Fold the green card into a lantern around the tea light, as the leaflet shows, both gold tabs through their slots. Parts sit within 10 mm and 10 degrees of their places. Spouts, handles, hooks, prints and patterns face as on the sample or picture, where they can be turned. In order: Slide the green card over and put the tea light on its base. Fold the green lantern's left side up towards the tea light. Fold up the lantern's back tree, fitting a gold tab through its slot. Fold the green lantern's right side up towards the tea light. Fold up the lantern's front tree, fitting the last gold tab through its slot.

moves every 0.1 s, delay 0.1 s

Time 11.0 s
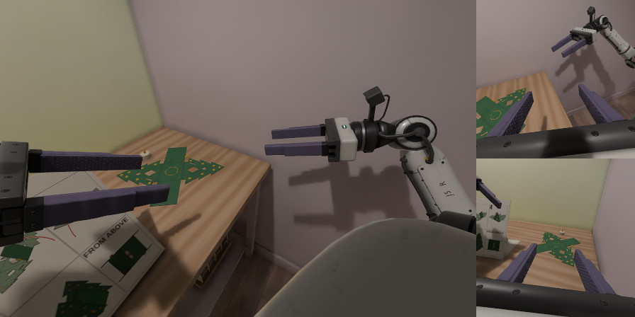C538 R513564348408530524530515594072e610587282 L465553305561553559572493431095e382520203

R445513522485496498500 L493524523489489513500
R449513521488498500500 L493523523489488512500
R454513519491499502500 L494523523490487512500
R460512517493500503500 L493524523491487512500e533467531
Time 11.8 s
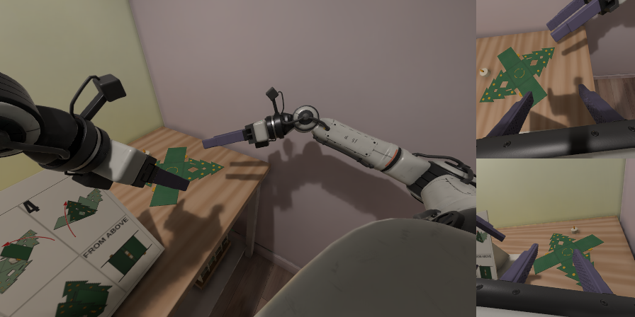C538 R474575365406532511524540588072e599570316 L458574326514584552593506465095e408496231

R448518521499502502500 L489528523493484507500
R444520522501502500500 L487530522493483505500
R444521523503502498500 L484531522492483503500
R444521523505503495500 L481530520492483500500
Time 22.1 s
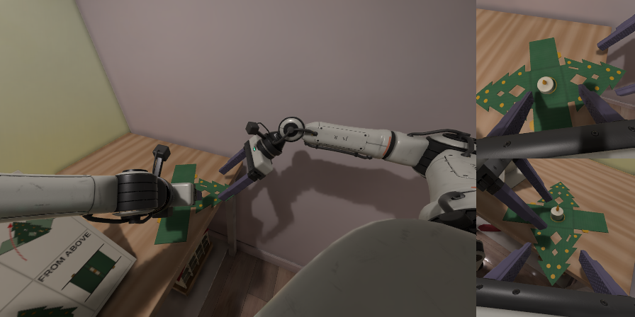C538 R484604349430571494492500600100e599557321 L456607337495579562600500508094e417511249

R477500499500496500500 L480500494500495500500 B496500479
R479500499500496500500 L481499494500495500500 B496500480
R480500498501496500500 L481500495500496500500e494496493 B496500482
R481500497501496500500 L482500494500496500500 B497500483
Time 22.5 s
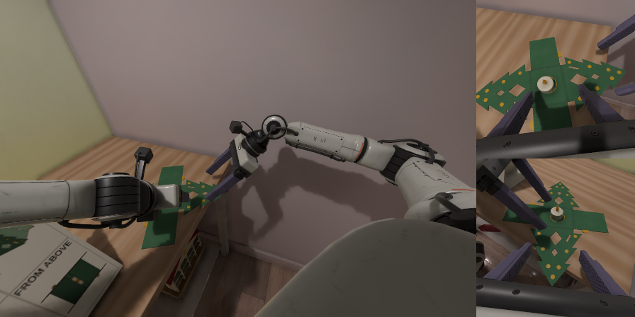C538 R475604348430571490486500599100e591563325 L448606335491579561599500514094e413511246

R482500497500497500500 L483500494500497500500 B498501485
R483500497500497500500 L485500495500497500500 B498501488
R485500497500497500500 L487500494500497500500 B498500491
R489499498500497500500 L490500495500497500500 B498499493
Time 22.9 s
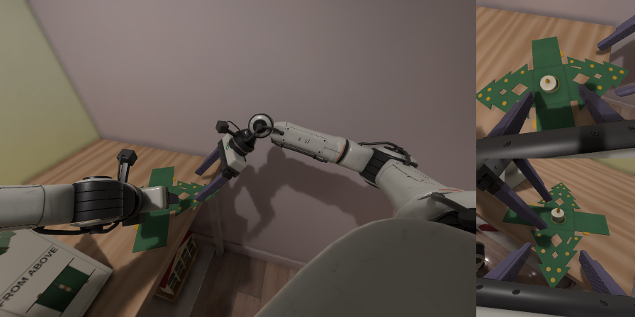C538 R467604347431571486480500598100e582568328 L440606332488579561598500520094e410510243

R492500499 L492500497 B499500496
R493500498500499501500 L494501497500499500500
R494500497 L495500497500499500500
R497500499500499500500 L497500498
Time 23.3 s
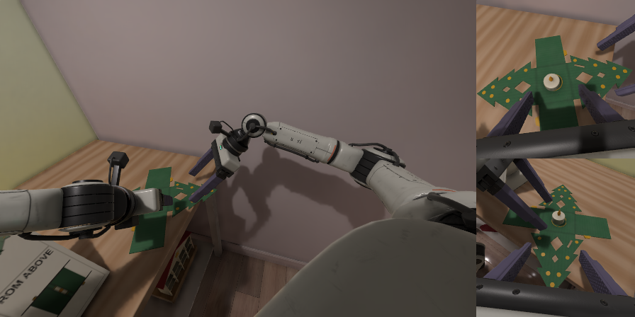C538 R464604346431571484478500598100e579570329 L437606331487579560598499522094e408510242

R499500500 L499500499
R499500500 L499500499
L499500499500499500500
hold
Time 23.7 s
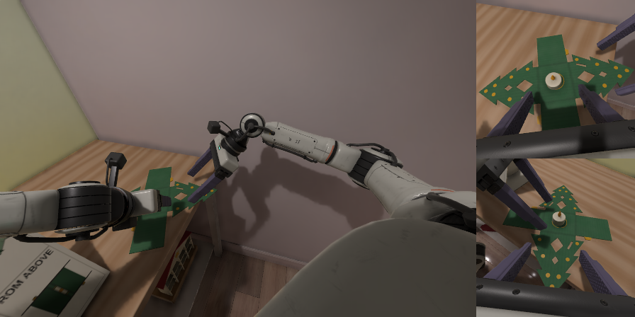C538 R463604346431571484477500597100e578570329 L437606330486579560597500523094e408510241

hold
L499500505
L497500513501500500500
L495501524
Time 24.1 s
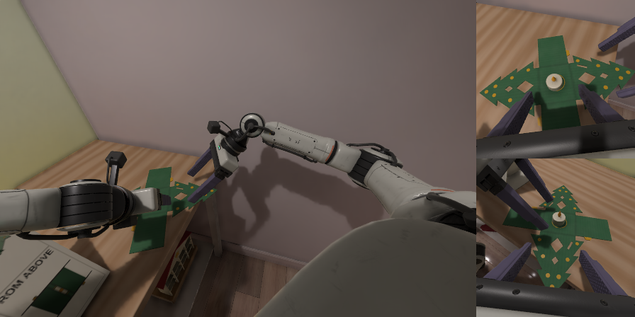C538 R463604346431571484477500597100e578570329 L436606333486578561597499523094e408511242

L493501535502500501500e505517512
L491501545503500501500e506526516
L488501552503500501500e513525519
L487501555504500501500
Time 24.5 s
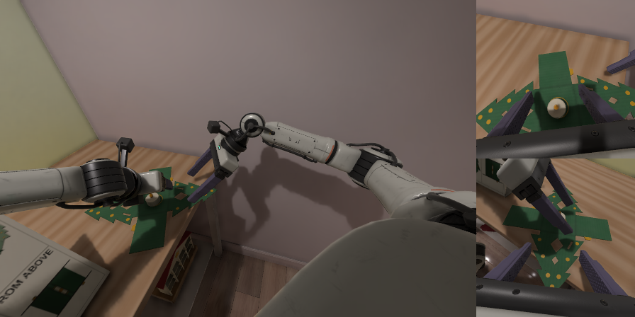C538 R463604346431571484477500597100e578570329 L432607352485576563597500523094e412520250

L488501555504500501500
L490503550504501501500
L492505542
L493507529503500501500
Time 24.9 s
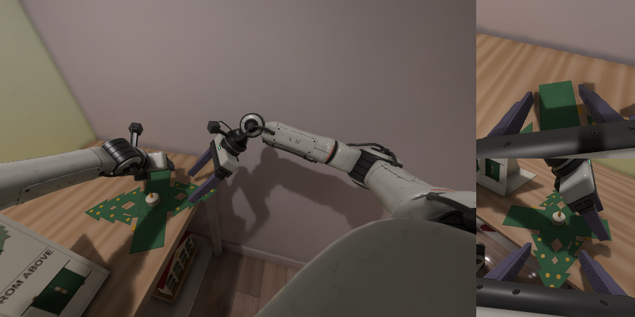C538 R463604346431571484477500597100e578570329 L427608373485574566597500522094e423535259

L496508518
L498507509
L500506503
L499504501
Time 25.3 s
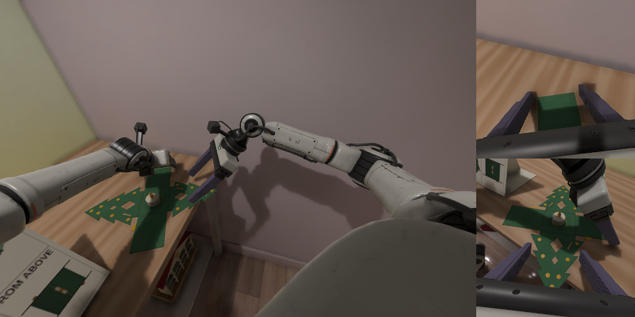C538 R463604346431571484477500597100e578570329 L426612378484572567597500523094e428542261

L500503500500500500481
hold
hold
hold
hold
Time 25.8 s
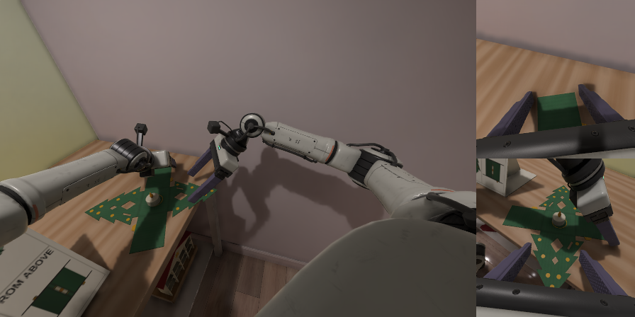C538 R463604346431571484477500597100e578570329 L426612378484572568597500522079e428542261

hold
hold
L499503499500500500495
hold
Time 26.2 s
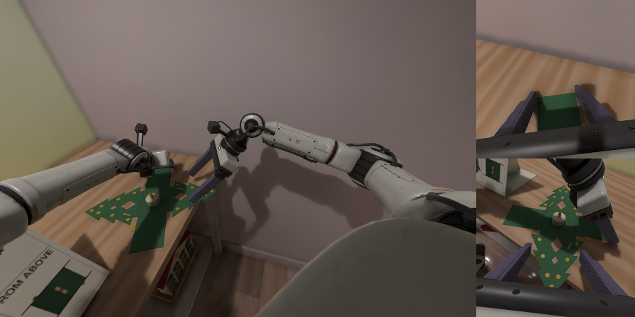C538 R463604346431571484477500597100e578570329 L426612378484572568597500522079e428542261

hold
R494500499 L499502500
R486501497
R477504495 L500501500
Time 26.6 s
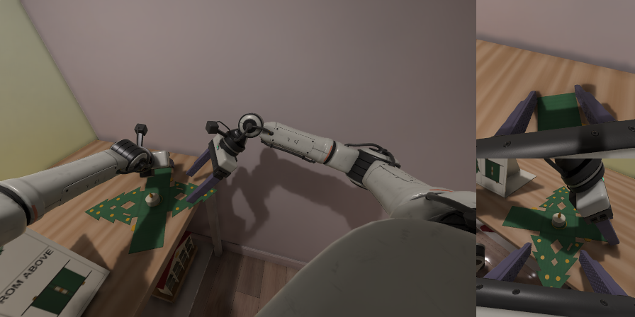C538 R460604345431571484477500597100e575571330 L426611378485572568598500522079e428542261

R473508494500501500500
R479514496 L500500500
R488518498
R495516499 L500496500
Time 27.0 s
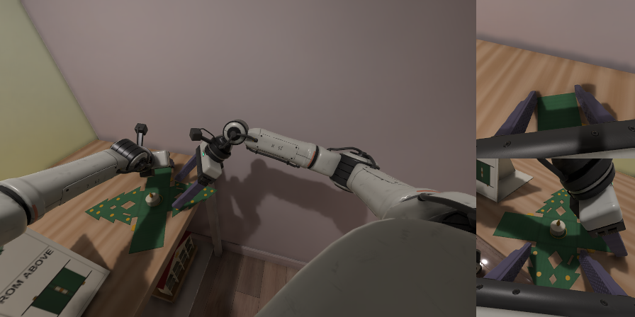C538 R451610343431571484478500597100e568574330 L426611378484572568597500522079e428542261

R499510499 L500490499
R501505499 L500482497
L501479496
L502483496
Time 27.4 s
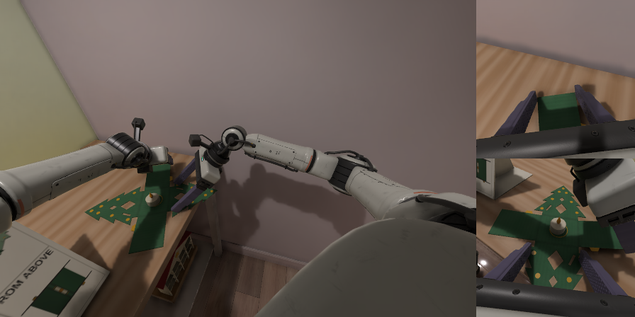C538 R451611343430570484478500598100e568575330 L426605377484572568597500522079e425537260

L501490497500500500512
L500499499
L500507502
L499516504
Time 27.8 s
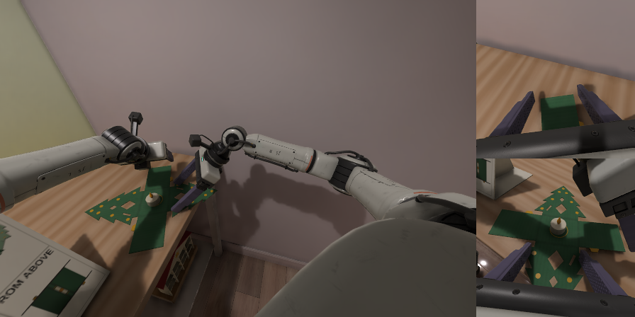C538 R451611343430570484478500598100e568575330 L426603377484572568597500522091e425535260

L499522505
L499519504
L500512502
L500506500
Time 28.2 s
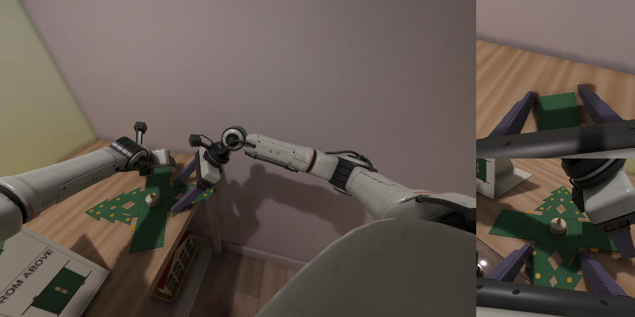C538 R451611343430570484478500598100e568575330 L426611378484572568597500522091e427541261

hold
hold
L499500500499500500485
hold
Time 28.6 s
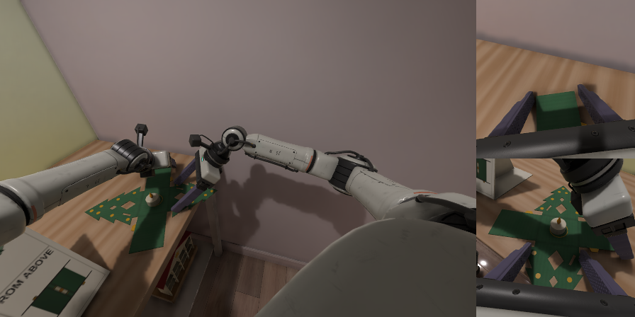C538 R451611343430570484478500598100e568575330 L426611378484572568597500522091e428542261

hold
hold
hold
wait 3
L500497500
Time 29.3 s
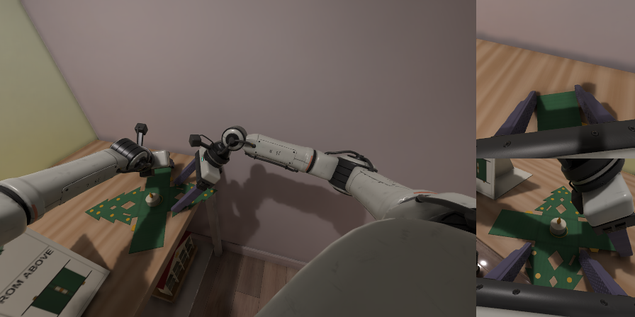C538 R451611343430570484478500598100e568575330 L426611378484572567597500522079e428542261

L500492500499500500500
L501484497498500499500
L501478494497500499500
L502474489496500499500
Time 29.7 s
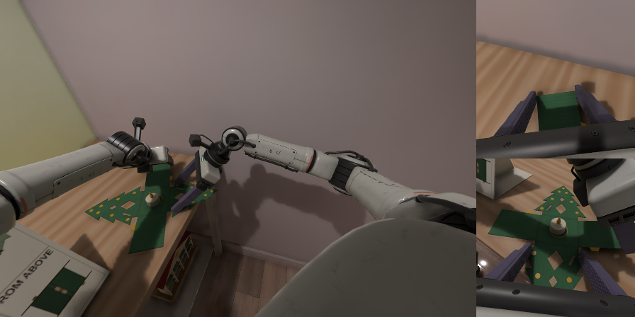C538 R451611343430570484478500598100e568575330 L426605377485574565598500522080e426537260

L504471484496500499500
L506472478495500499500
L507476473495501498500e484468486
L507482469496500498500
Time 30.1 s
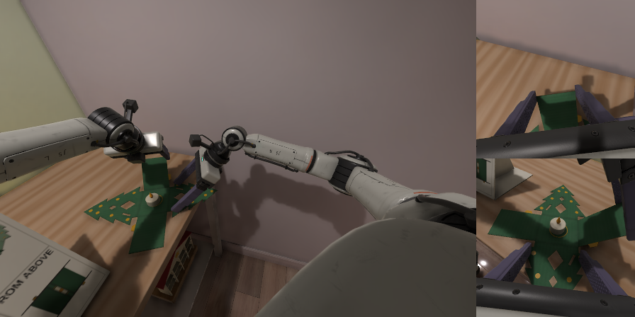C538 R451611343430570484478500598100e568575330 L429593367486578561598500522080e420524255

L507487467496500499500
L508493465495499499500
L508498465494499499500
L508503468495500499500
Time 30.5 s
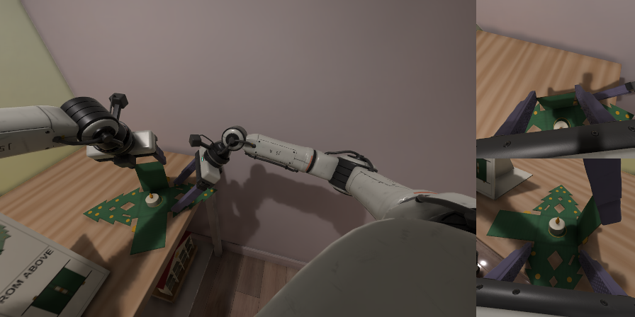C538 R451611343430570484478500598100e568575330 L432588352487582556598501521080e413513248

L506507473496499498500
L504508481496499499500
L503507489497499499500
L501505495
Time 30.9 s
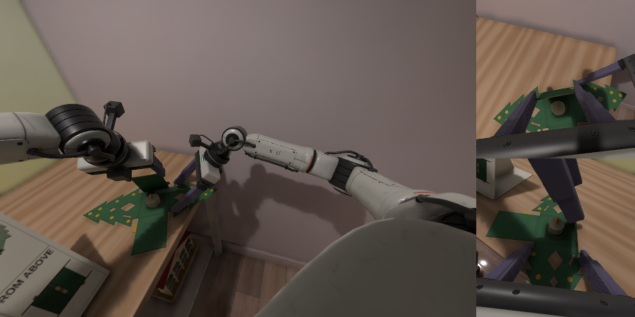C538 R451611343430570484478500598100e568575330 L434590343488584553598500522080e410510244

L500503499
hold
L500502501
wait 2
R501500500
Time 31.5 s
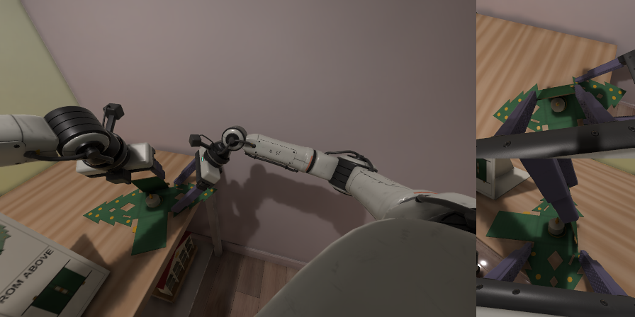C538 R451611343430570484478500598100e568575330 L434591342488584552598500522079e410510244

R503496501
R508492503
R516491504501499498500 L499502502499500500500
R525495506501498496500 L499502502499500499500
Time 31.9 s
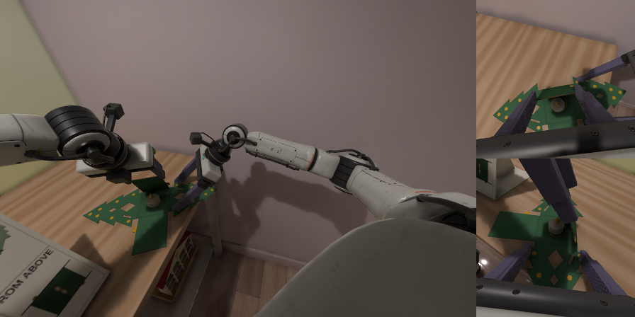C538 R453609344431571484478500598100e571573330 L434591342488585552597500522079e410510244

R531499509501498496500 L499501501500500498500
R530503508500498497500 L497501500501500497500
R524506505500498497500 L496500500501500496500
R514506504 L496500501501500496500
